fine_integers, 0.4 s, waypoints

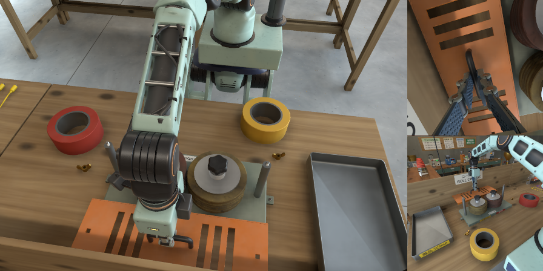R 703 -70 134, 0 0 -100, -100 0 0, 11. Base. Camera 909 30 729, -63 -9 -77, -15 99 1
70272,-6952,13387,-22202,22159,-21,1067,0,0,0

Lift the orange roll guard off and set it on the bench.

70506,-6946,7817,-22174,22124,-75,4,1,7,2
